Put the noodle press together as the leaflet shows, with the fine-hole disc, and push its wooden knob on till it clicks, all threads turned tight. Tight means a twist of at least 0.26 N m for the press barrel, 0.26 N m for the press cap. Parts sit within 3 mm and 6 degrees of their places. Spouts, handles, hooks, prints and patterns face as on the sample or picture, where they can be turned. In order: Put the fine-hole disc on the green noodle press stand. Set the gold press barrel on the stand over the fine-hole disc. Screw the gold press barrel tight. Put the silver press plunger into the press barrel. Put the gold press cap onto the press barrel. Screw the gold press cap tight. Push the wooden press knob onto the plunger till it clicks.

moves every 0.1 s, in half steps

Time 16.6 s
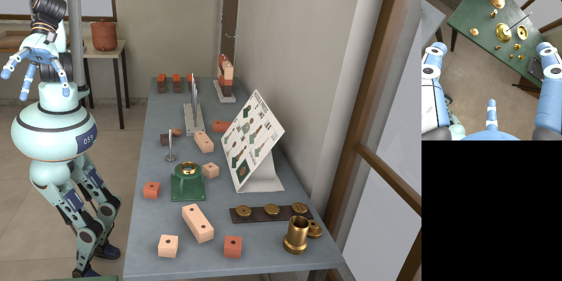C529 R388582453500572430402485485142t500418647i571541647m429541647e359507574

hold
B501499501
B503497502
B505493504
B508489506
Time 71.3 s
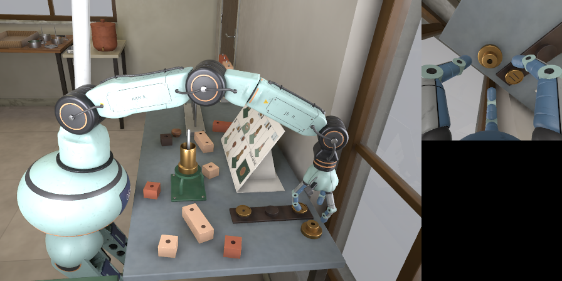C529 R585663436500600500462500592072t500456647i538522647m462522646e502572451

R515534493499488502500
R505514498500494500500
hold
hold
R502500501
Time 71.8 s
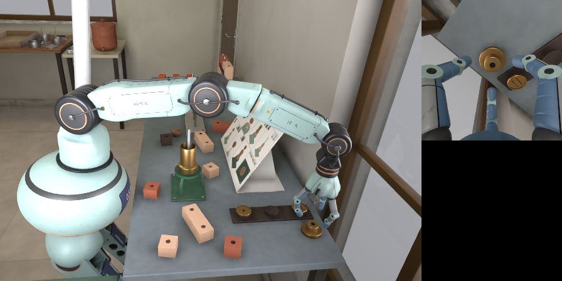C529 R586666436500600500458500591072t500456647i538522647m462522646e504580450

hold
hold
R502514505t500510500i492495500m508495500
R505528510t500512500i490494500m510494500
R504540512t500512500i490494500m510494500
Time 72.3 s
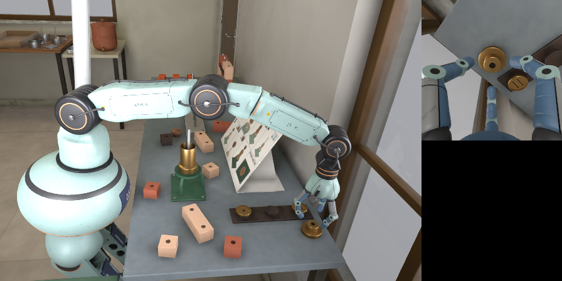C529 R587669437500600500458500591059t500463647i533519647m467519647e504583450

R504544508t500512500i489494500m510494500
R501542504t500512500i489494500m510494500
R501530503t500508500i490494500m510494500
R502516501t500508497i489494496m510494496
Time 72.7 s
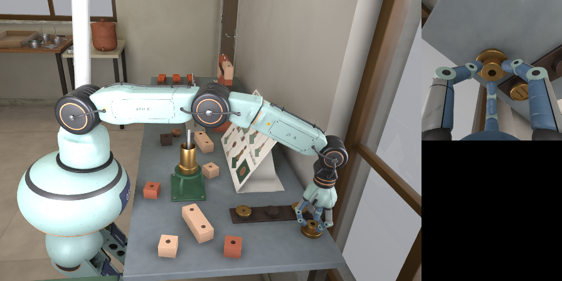C529 R587677438500600500458500591034t500475647i522513647m478512647e505588451

Rt500519490i476486485m523487486
Rt500529482i464479472m534481474
Ri466480473
Rt500522489i473483482m527485483
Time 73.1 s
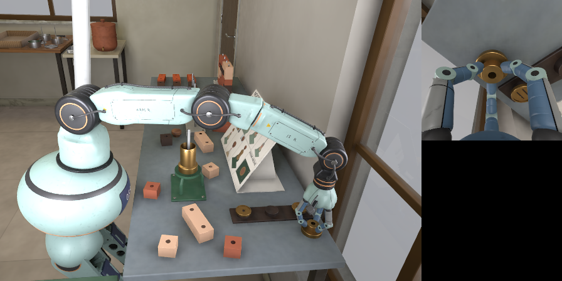C529 R587678438500600500458500591030t500478645i520513646m479511645e506589451

Rt500520490i474484483m526486484
hold
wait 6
R500478500500498500500
R497452501500494500500
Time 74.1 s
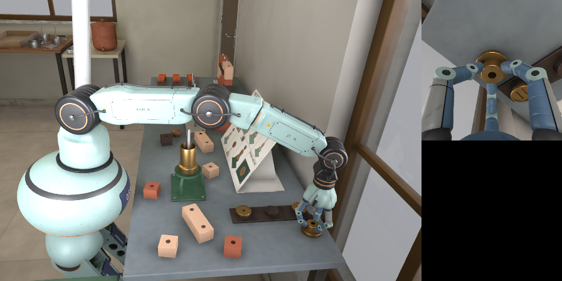C529 R587677438500600500458500591031t500477645i520513646m479511645e505588451

R492420504500484500500t500523488i471481480m529484481
R482402509500476500500t500526485i467479475m532482477
R458400521500470500500t500529483i464478471m535480473
R432410535500468500500
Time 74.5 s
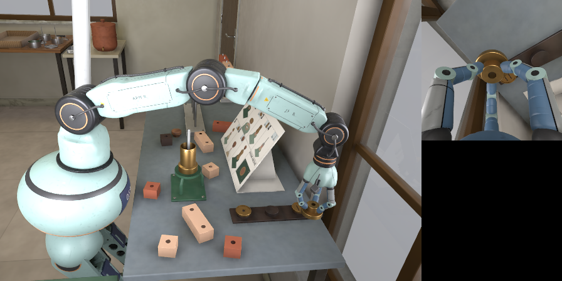C529 R583658440500600500444500583030t500477645i520512646m480511645e501568453

R412426545499468502500
R400440549499468502500i465478472
R397448553499468502500
R398450553501468503500
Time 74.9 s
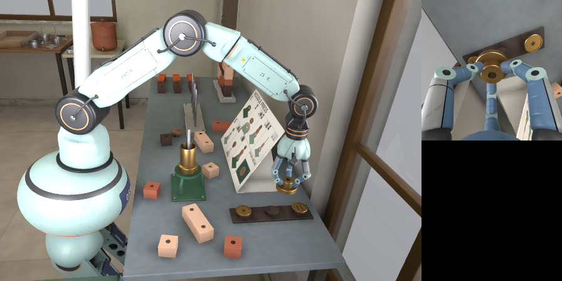C529 R562644451501600499425501567030t500478645i520512646m480511645e485540459

R399450551501468503500
R397450551501468503500
R397450553499468502500
R398450553499468502500
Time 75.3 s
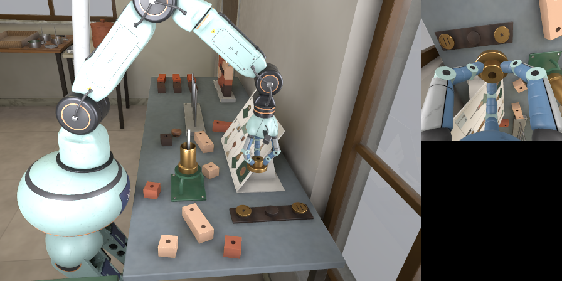C529 R540634462501600500412501547030t500478645i520512646m480511645e467523465

R399450551501468503500
R399450551501468503500
R401450552501468503500
R401450552501468503500
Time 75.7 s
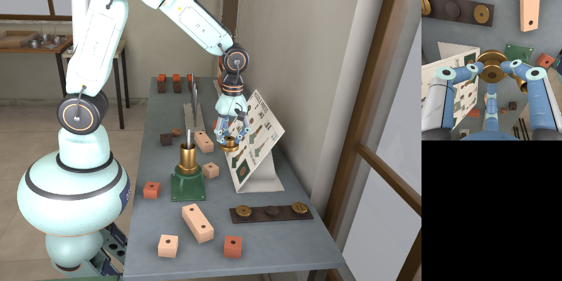C529 R518623473501600500403501524030t500478645i520512646m480511645e445512468

R401450552499468502500
R401450552499468502500
R406460550501470503500
R416472545501474503500
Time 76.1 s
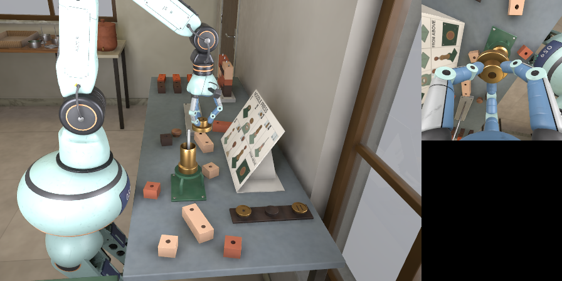C529 R496613484501600499400501500030t500478645i520512646m480511645e422507466

R443496531501480503500
R471516517501486503500
R491514507
R499504504
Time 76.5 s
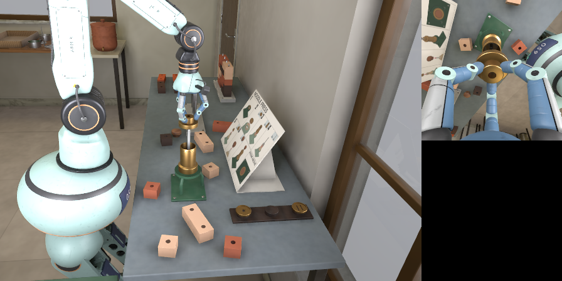C529 R488614489500600500401500489030t500478645i520512646m480511645e417507464

hold
hold
R502510501
R503522503
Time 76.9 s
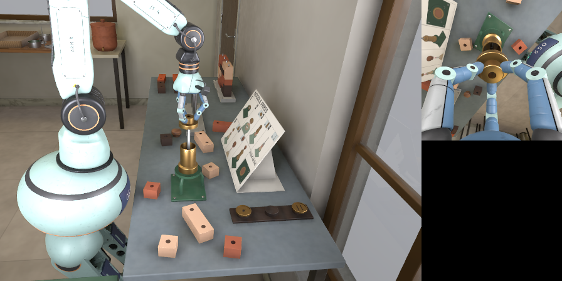C529 R488615489500600500401500489030t500478645i520512646m480511645e418507464

R503526503
R501524503
R498520499
R500516500
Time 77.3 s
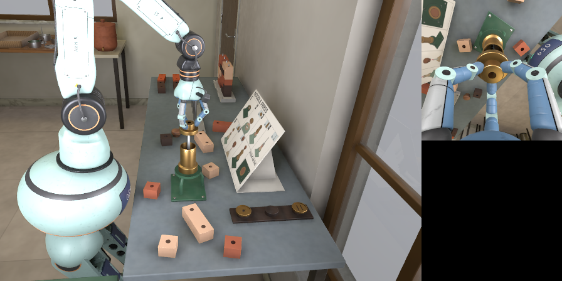C529 R488621489500600500401500490030t500478645i520512646m480511645e421507466

R500508500
R500502500
hold
hold
R498512499
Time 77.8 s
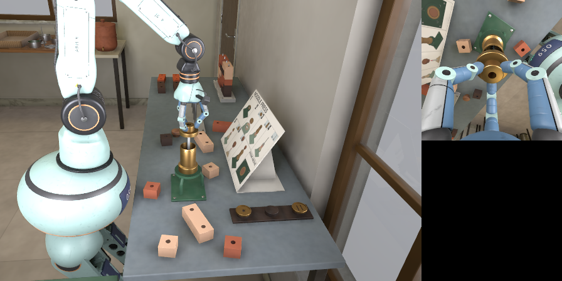C529 R488622489500600500401500490030t500478645i520512646m480511645e422507466

R498526499
R498534499
R500536500
R500532500
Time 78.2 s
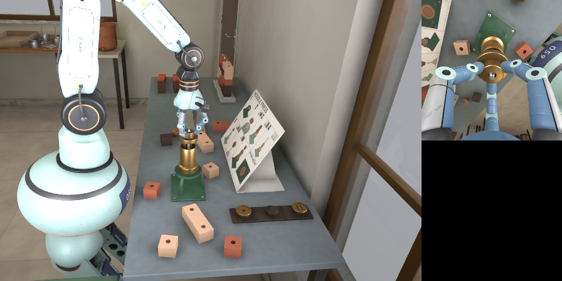C529 R488629489500600500401500490030t500478645i520512646m480511645e427508467

R500526500
R500518500
R498512499
R500508500
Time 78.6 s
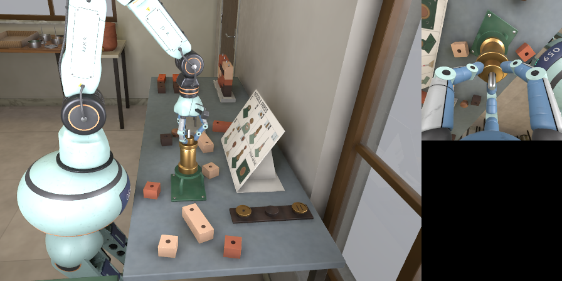C529 R488634489500600500401500490030t500478645i520512646m480511645e431508469

R500508500
R500506500
R500504500
Ri464477471
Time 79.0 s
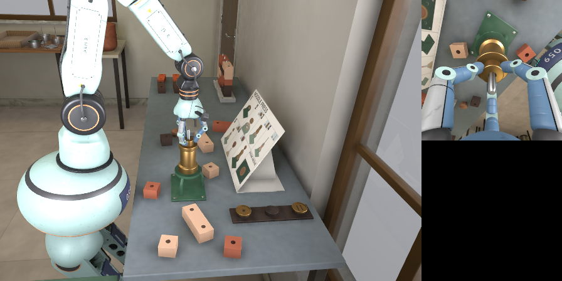C529 R487635489500600500401500490030t500478645i521512646m480512645e432509469

hold
hold
R501500503500542500500
R501500503501586498500
R501500503501602498500
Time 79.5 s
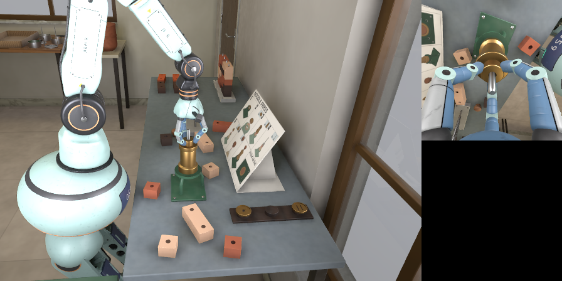C529 R487635489500600500402500521030t500478645i521511646m481512645e432508469

R501500503500604500500
R501500503500604500500
R501500504501606498500
R501500504501604498500
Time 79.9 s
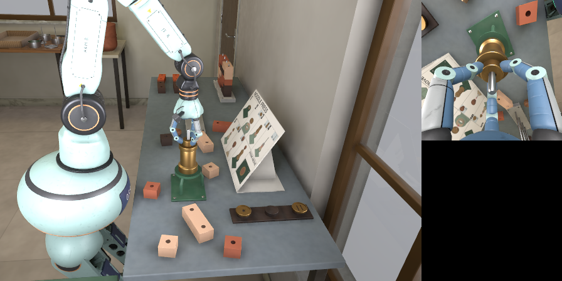C529 R487635489500600500445501583030t500477645i522510646m481511645e432509469

R501500503502604501500i463480471m532480475
R501500503502604501500
R501500504501606498500
R501500504501604498500
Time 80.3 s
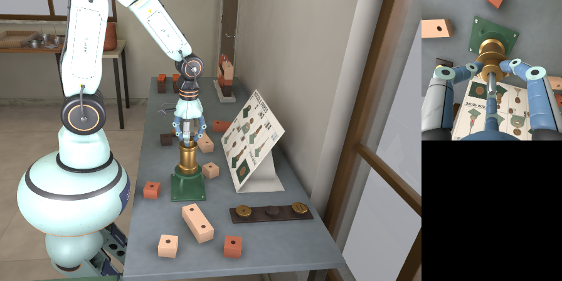C529 R487635489500600500519500598030t500476645i521511645m480511645e432509469

R501500504501604498500
R501500504501604498500
R501500504503606499500
R501500504503604499500i465480473m534481475
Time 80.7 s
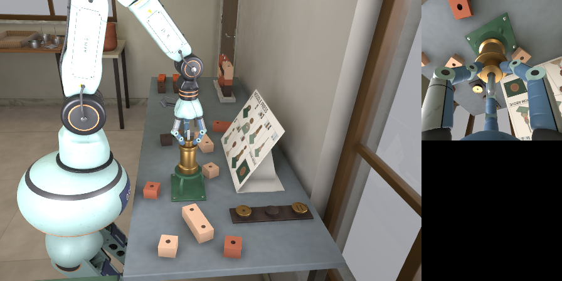C529 R487636489500600500582500557030t500476645i520511645m479510645e432509469

R501500504501604498500
R501500504501606498500
R501500504501606498500
R501500503501604498500
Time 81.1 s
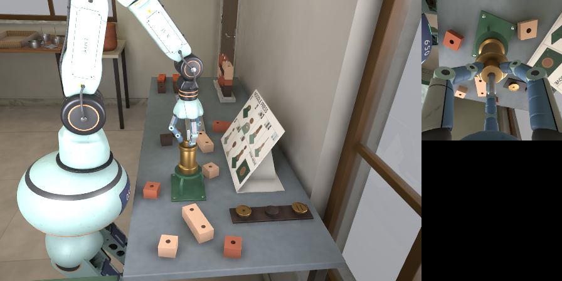C529 R487636489500600500598500482030t500477645i520512645m479510645e432509469

R503500503501604498500m535481474
R502500505503606499500
R501500504501604498500
R501500503501604498500
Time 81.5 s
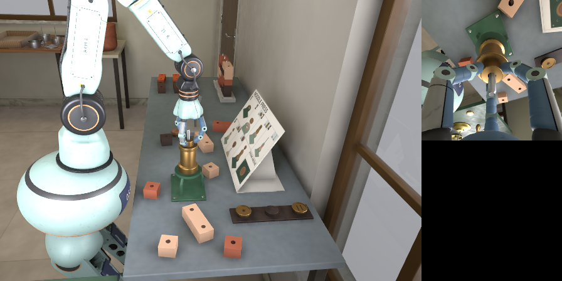C529 R487636489500600500558500419030t500477645i520512645m479511645e432509469

R503500503501606498500
R501500503501604498500
R501500503501604498500
R501500503500604500500t500528484i466477472m535480473
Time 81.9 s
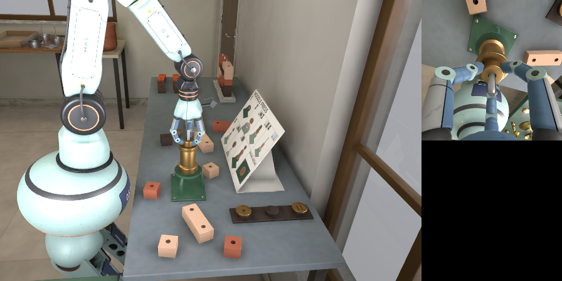C529 R487636489500600500484500401030t500478645i520512645m479511645e432509469

R501500503500606500500
R501500503501604498500
R501500503501596498500
R501500503500562500500
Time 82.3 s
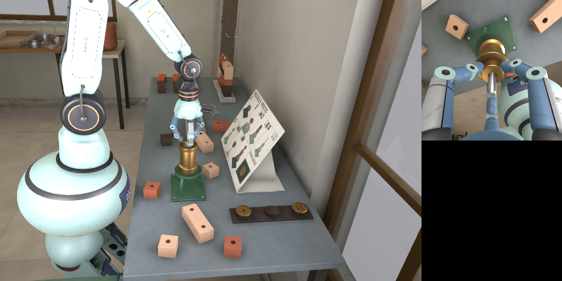C529 R487636489500600500421500439030t500477645i521511645m480512645e432509469

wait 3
R500498500
hold
hold
Ri464479472m533479474
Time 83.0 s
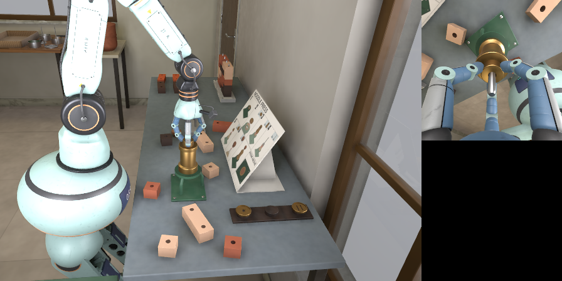C529 R487636489500600500415500447030t500477645i521511645m480512645e432509469

R501500503t500518492i476486486m522486487
Rt500503499i495497499m504497499
R501500503500498500500t500498500i501500500m499501500
R501502503500494500500t500496500i503501500m497502500
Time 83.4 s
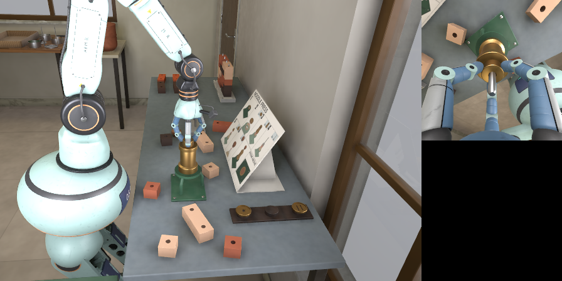C529 R487636489500600500415500447033t500476645i523513646m479512646e432509469

R501502503500478500500t500494500i505502500m495503500
R501500503500438500500t500493501i505503500m493503501
R500500500500404500500i505503500
R500500500500392500500t500497501i502502500
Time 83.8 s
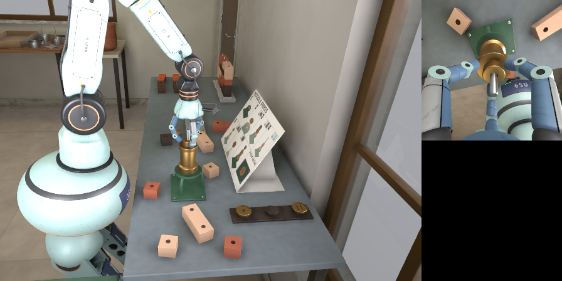C529 R487636489500600500445500417047t500469646i528516646m473515646e433509469

R500500500500390500500
R500500500500390500500
R500500500499390502500t500499500
R500500500499390502500
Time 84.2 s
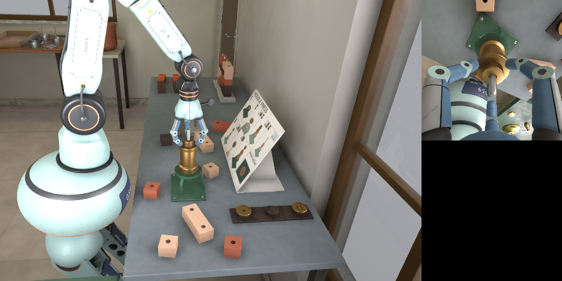C529 R487636489500600500524500403049t500468646i529517646m472516646e433509469

R500500500500390500500
R500500500500390500500
R500500500500390500500
R500500500500390500500
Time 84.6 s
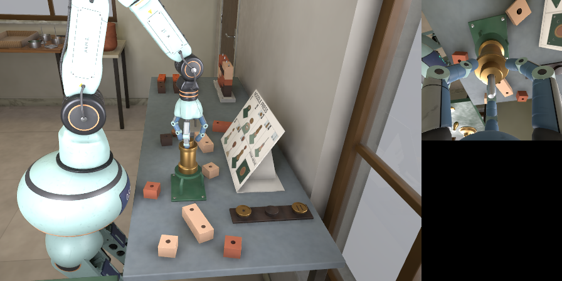C529 R487636489500600500588500452049t500467646i529517646m472516646e433509469

R500500500499390502500
R500500500499388502500
R500500500500390500500
R500500500500390500500
